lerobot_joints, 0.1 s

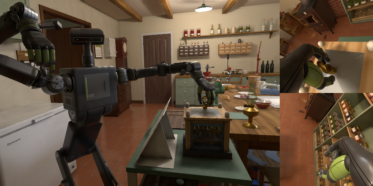R joints 11 118 24 109 112 -78 29, 375 -357 487, 0 0 -100, 100 0 0, 22, tips 15 21 124, 15 72 125, 6 43 74, -10 40 66, -21 39 60. L joints 104 69 -100 87 95 -56 1, 549 394 266, -1 -2 -100, -96 28 0, 38, tips 15 -20 125, 23 -73 125, 6 -73 125, -10 -40 63, -21 -39 59. Torso joints 436. Base. Camera 1015 -582 514, -70 70 -17, 71 70 -4
{"right_j1.pos": 10.7, "right_j2.pos": 117.6, "right_j3.pos": 24.4, "right_j4.pos": 109.5, "right_j5.pos": 112.1, "right_j6.pos": -77.9, "right_j7.pos": 29.1, "right_grip.pos": 23, "right_thumb_x.pos": 14.6, "right_thumb_y.pos": 21.1, "right_thumb_z.pos": 124.2, "right_index_x.pos": 15.2, "right_index_y.pos": 72.0, "right_index_z.pos": 125.1, "right_middle_x.pos": 6.0, "right_middle_y.pos": 43.5, "right_middle_z.pos": 74.4, "right_ring_x.pos": -10.0, "right_ring_y.pos": 40.1, "right_ring_z.pos": 65.9, "right_little_x.pos": -21.3, "right_little_y.pos": 39.3, "right_little_z.pos": 59.5, "left_j1.pos": 103.9, "left_j2.pos": 69.2, "left_j3.pos": -99.9, "left_j4.pos": 86.8, "left_j5.pos": 94.8, "left_j6.pos": -56.4, "left_j7.pos": 1.5, "left_grip.pos": 39, "left_thumb_x.pos": 15.3, "left_thumb_y.pos": -20.3, "left_thumb_z.pos": 124.6, "left_index_x.pos": 23.4, "left_index_y.pos": -73.0, "left_index_z.pos": 125.5, "left_middle_x.pos": 6.0, "left_middle_y.pos": -72.8, "left_middle_z.pos": 125.1, "left_ring_x.pos": -10.0, "left_ring_y.pos": -40.0, "left_ring_z.pos": 63.3, "left_little_x.pos": -21.4, "left_little_y.pos": -39.0, "left_little_z.pos": 58.9, "t1.pos": 435.7, "forward.pos": 0.0, "left.pos": 0.0, "turn_left.pos": 0.0}

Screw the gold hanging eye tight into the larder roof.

{"right_j1.pos": 10.7, "right_j2.pos": 117.6, "right_j3.pos": 24.4, "right_j4.pos": 109.5, "right_j5.pos": 112.1, "right_j6.pos": -77.9, "right_j7.pos": 29.1, "right_grip.pos": 22, "right_thumb_x.pos": 14.8, "right_thumb_y.pos": 21.0, "right_thumb_z.pos": 124.2, "right_index_x.pos": 15.0, "right_index_y.pos": 72.2, "right_index_z.pos": 125.1, "right_middle_x.pos": 6.0, "right_middle_y.pos": 43.5, "right_middle_z.pos": 74.5, "right_ring_x.pos": -10.1, "right_ring_y.pos": 40.1, "right_ring_z.pos": 65.9, "right_little_x.pos": -21.0, "right_little_y.pos": 39.3, "right_little_z.pos": 59.7, "left_j1.pos": 106.0, "left_j2.pos": 68.7, "left_j3.pos": -102.1, "left_j4.pos": 93.8, "left_j5.pos": 77.1, "left_j6.pos": -60.1, "left_j7.pos": 33.9, "left_grip.pos": 39, "left_thumb_x.pos": 15.3, "left_thumb_y.pos": -20.4, "left_thumb_z.pos": 124.6, "left_index_x.pos": 23.3, "left_index_y.pos": -73.7, "left_index_z.pos": 125.1, "left_middle_x.pos": 6.0, "left_middle_y.pos": -72.8, "left_middle_z.pos": 125.0, "left_ring_x.pos": -10.0, "left_ring_y.pos": -40.0, "left_ring_z.pos": 64.6, "left_little_x.pos": -21.0, "left_little_y.pos": -38.9, "left_little_z.pos": 59.4, "t1.pos": 435.8, "forward.pos": 0.0, "left.pos": -0.1, "turn_left.pos": 0.0}
